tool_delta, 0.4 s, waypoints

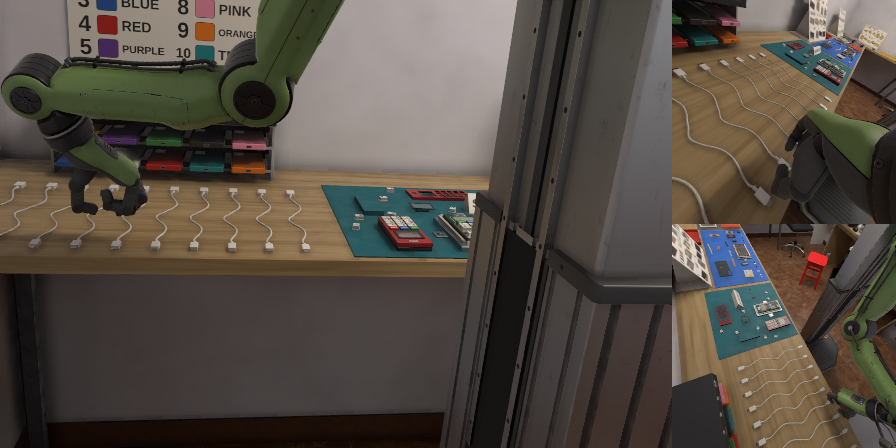R -325 314 911, -19 97 13, 91 12 40, 12, tips 17 28 106, 18 67 108, 6 44 74, -10 40 66. Base. Camera 355, 2 31 95, 100 -7 0

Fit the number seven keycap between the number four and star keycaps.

R500500500500500501500i500500500m500500500r500500499 B537496366
